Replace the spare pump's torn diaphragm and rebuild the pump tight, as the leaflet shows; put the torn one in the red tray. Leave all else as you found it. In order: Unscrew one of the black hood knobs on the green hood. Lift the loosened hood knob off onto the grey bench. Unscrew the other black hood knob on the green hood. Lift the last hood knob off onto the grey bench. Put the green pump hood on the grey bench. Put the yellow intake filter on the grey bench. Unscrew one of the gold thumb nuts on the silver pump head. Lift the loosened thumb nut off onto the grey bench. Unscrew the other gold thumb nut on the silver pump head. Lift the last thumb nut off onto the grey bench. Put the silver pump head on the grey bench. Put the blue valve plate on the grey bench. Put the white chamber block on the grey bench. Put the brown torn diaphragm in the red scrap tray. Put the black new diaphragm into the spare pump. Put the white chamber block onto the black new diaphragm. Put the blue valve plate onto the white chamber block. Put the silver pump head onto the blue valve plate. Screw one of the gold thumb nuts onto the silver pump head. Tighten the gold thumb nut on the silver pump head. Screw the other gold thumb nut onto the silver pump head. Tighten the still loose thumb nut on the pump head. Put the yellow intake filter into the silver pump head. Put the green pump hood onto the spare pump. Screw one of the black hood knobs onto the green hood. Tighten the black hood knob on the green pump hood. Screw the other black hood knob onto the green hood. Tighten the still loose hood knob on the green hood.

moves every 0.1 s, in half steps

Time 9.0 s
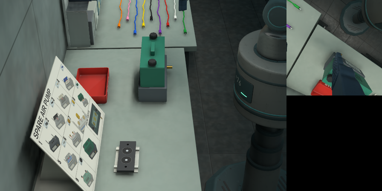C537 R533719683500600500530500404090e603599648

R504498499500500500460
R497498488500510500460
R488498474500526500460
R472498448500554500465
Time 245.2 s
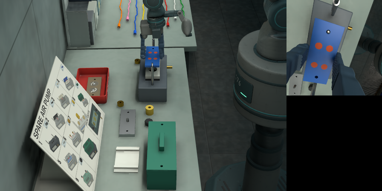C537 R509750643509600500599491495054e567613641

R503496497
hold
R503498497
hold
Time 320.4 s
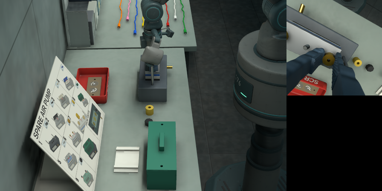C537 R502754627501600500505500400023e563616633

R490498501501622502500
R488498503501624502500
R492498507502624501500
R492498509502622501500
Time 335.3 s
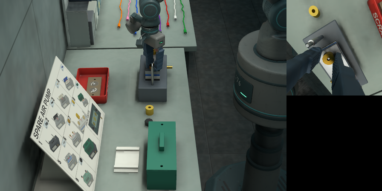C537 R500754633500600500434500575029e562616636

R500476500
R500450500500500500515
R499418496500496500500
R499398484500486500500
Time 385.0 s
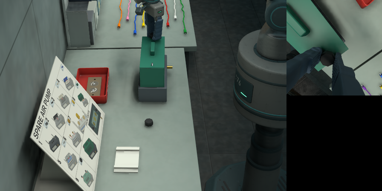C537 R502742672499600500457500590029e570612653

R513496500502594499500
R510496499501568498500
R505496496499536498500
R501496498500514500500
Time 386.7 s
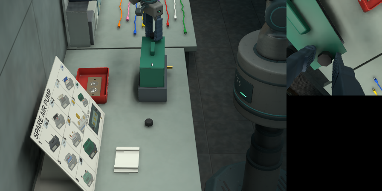C537 R500742671500600501430500571041e568613653

R493498483500382500500
R496498480500382500500
R502496479498380501500
R506496477498380501500
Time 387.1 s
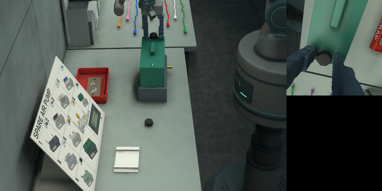C537 R499742668500600501400500493041e568613651

R509496481500380500500
R511498482500382500500
R516498485500382500500
R521496488498380501500
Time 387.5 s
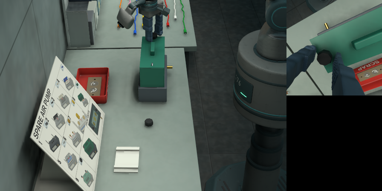C537 R501742664500600501440501420041e569612650

R522496491498380501500
R522498496499380498500
R521498500501382498500
R521496502499382498500
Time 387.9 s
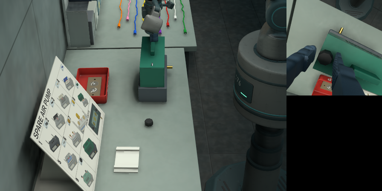C537 R504742663500600501522501402041e572611649

R521496508500380500500
R518498511500380500500
R515498514500380500500
R511498516499386498500
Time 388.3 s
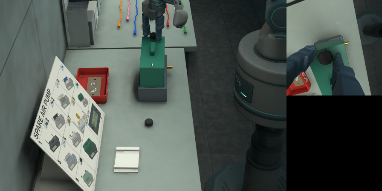C537 R508742666499600500588501453041e574610650

R508496514502406499500
R503498510502432499500
R499498504500464500500
R494498502500488500460
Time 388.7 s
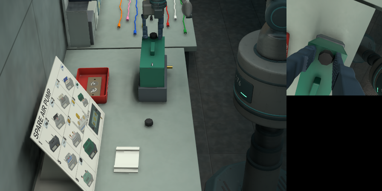C537 R508742668500600500600500503041e574610651

hold
R499496498
hold
R501496498500504500500
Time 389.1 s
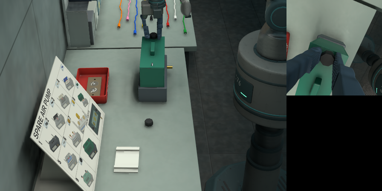C537 R507742668500600500600500503029e573610651

R501496496501524502500
R500496492501548502500
R499496488501580502500
R496496487501606502500
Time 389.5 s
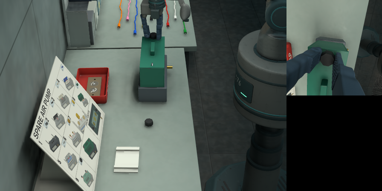C537 R507742667500600500596500471029e573610651

R494496485501618502500
R490496488501620502500
R488496489501622502500
R488496493501622502500
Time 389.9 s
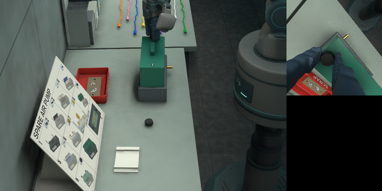C537 R505742665501600500540500408029e572611650

R486496496501622502500
R485496500502622501500
R486496502502622501500
R489496505502622501500
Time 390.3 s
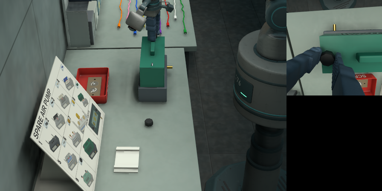C537 R502742665500600499455500411029e570612650

R490496509502620501500
R493496510502620501500
R495496512502622501500
R500496513502622499500
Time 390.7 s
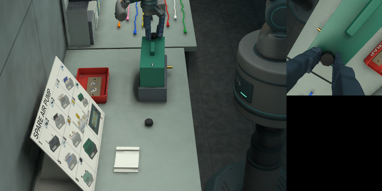C537 R500742667500600499403499478029e569613652

R501496512502622499500
R505496511502620499500
R507496510502612499500
R509496508502602499500
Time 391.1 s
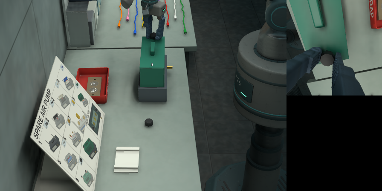C537 R501742670499600500419499558029e569613653

R510496505502590499500
R509496504500582500500
R509496502500570500500
R508496500500556500500
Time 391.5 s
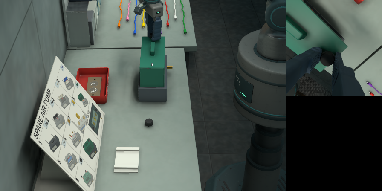C537 R502742672499600501462499593029e570612653

R506496498500536500500
hold
hold
hold
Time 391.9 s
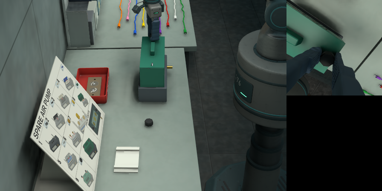C537 R503742672500600501475499597029e570612653

R503496497500504500512
hold
hold
hold
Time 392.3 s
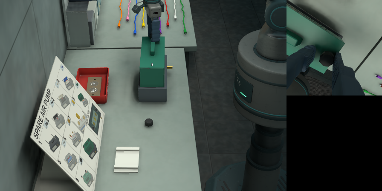C537 R503742672500600501477499597041e570612653

R504484499
R503464503
R501444496500492500500
R501436481500478500500
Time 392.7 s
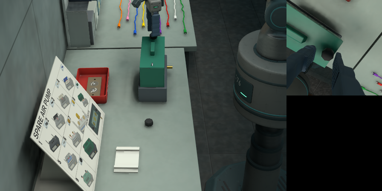C537 R502735672499600501474499596041e574610652

R500448450499454498500
R498470415499422498500
R497490388500400500500
R496498378500388500500
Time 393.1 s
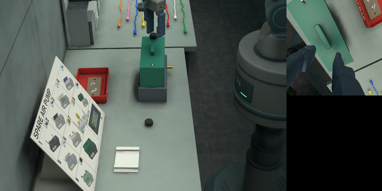C537 R501729653500600501425499566041e577607645

R497498376498384501500
R497498376498384499500
R497498376498384499500
R497498374498384501500
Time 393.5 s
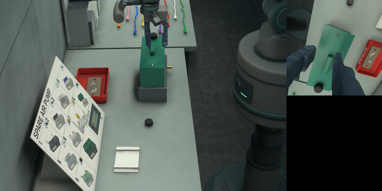C537 R500729628500600501401500488041e577607636

R497502374498384501500
R497506374498384499500
R495526374498384499500
R495558374498384499500
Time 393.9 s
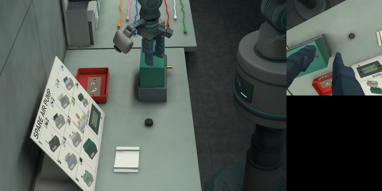C537 R499733602500600502442501418041e573610625

R496586378498386501500
R495604383496390501500
R497612405496410499500
R499612438498442499500
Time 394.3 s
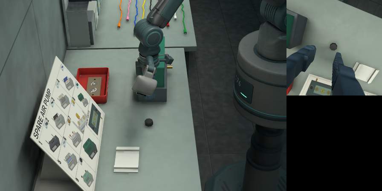C537 R498752581500600501505501400041e562622610

R499604469498470501500
R501590489
R502568501
R501544504498500501500
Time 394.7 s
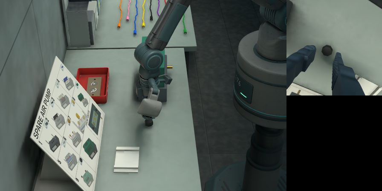C537 R498772577500600501518501402041e553632604

R501522504
hold
hold
hold
hold
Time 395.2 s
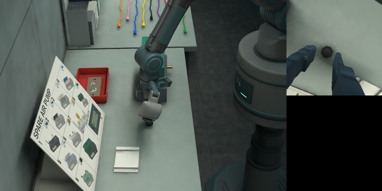C537 R498774577500600500519500402041e551634604

hold
R501498504
hold
hold
hold
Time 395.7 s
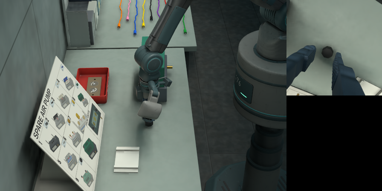C537 R498774577500600500518500402041e551634604

R502520501
R501540502500498500500
R501546502
R501534502
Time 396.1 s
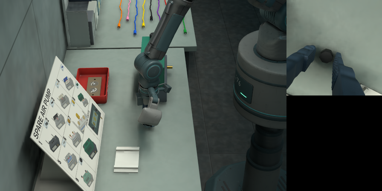C537 R498782577500600500519500402041e548639602

R502518506
R500506506
hold
hold
R502498501500500500460
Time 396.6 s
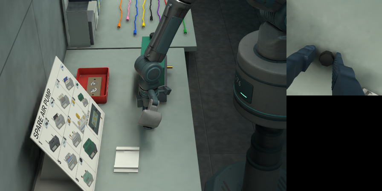C537 R498784578500600500519500402041e547640602

R502498501500500500460
R502498501500500500460
R501498502501500502470
hold
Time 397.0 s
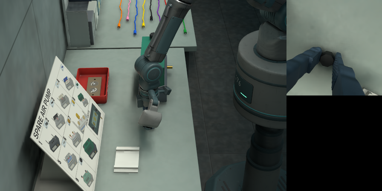C537 R498784578500600500519501402029e547640602

hold
R503474510500484500500
R504448522500462500500
R506414542499430498500
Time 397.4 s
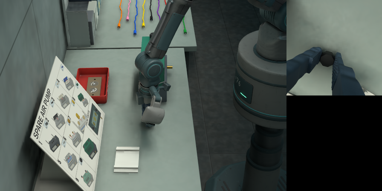C537 R498779580499600500531501405029e549636604

R506394557499404498500
R506382565499390498500
R509382566502384499500
R507384567502382499500
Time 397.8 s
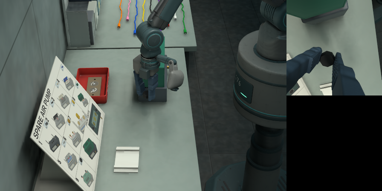C537 R499756592499600499588501452029e560621615

R507384567502382499500
R507388567501382498500
R509400568504382499500
R507434567502382499500
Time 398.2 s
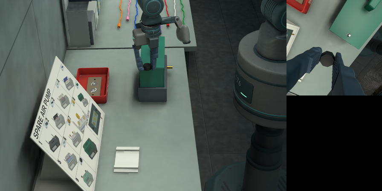C537 R500734606499600499594501535029e573610626

R509474566502382499500
R506516565502384499500
R505542561502392499500
R505542546502416499500
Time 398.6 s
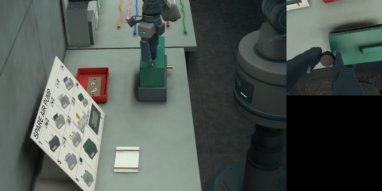C537 R501735619500600500538500592029e574609631

R505526530501444502500
R506508515501472502500
R506502505
hold
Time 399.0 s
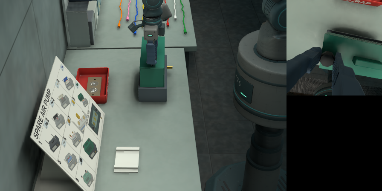C537 R502739623500600500513500599029e572610632

hold
hold
hold
R504496499
hold
